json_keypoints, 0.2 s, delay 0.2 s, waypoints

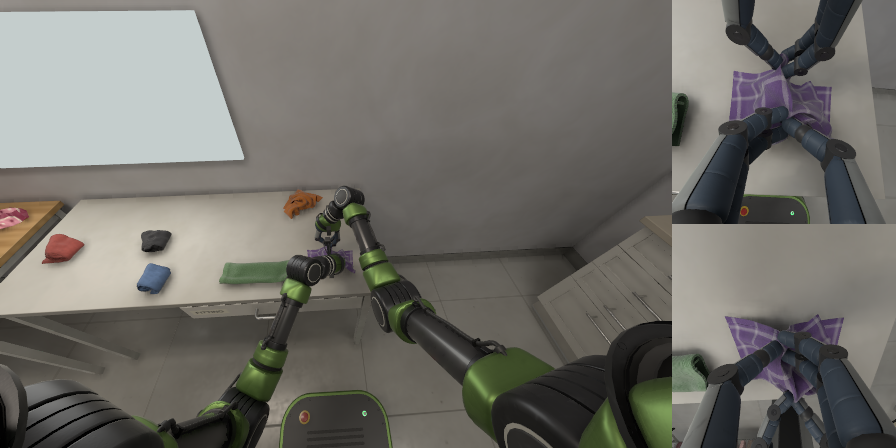R 651 -3 875, 0 0 -100, 4 -100 0, 0, tips 0 -10 145, 12 2 146, -12 2 147. L 570 -8 877, 61 -1 -79, 1 -100 2, 0, tips 0 7 145, 12 -4 147, -12 -1 145. Base. Head -3 49. Camera 112 -4 1600, 66 -3 -75, -5 -100 0
{"right": {"points": [651.1, -2.8, 994.8, 650.9, 6.8, 874.7, 651.8, -13.2, 874.8], "thumb": [0.0, -10.0, 144.5], "index": [11.5, 1.9, 146.0], "middle": [-11.5, 2.2, 147.2]}, "left": {"points": [495.9, -7.4, 972.1, 569.6, -18.5, 877.6, 569.5, 1.5, 877.3], "thumb": [0.0, 6.5, 144.5], "index": [11.5, -3.7, 146.5], "middle": [-11.5, -1.4, 144.6]}, "base": [0.0, 0.0, 0.000], "head": [-0.049, 0.849]}

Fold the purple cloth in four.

{"right": {"points": [651.4, 2.2, 1024.8, 651.2, 11.8, 904.7, 652.0, -8.2, 904.8], "thumb": [0.0, 1.0, 139.8], "index": [11.5, -6.0, 142.2], "middle": [-11.5, -8.8, 142.0]}, "left": {"points": [496.1, -2.5, 997.1, 569.9, -13.5, 902.6, 569.8, 6.5, 902.3], "thumb": [0.0, -4.4, 139.2], "index": [11.5, 7.0, 141.7], "middle": [-11.5, 3.9, 141.8]}, "base": [0.0, -0.3, 0.000], "head": [-0.051, 0.851]}
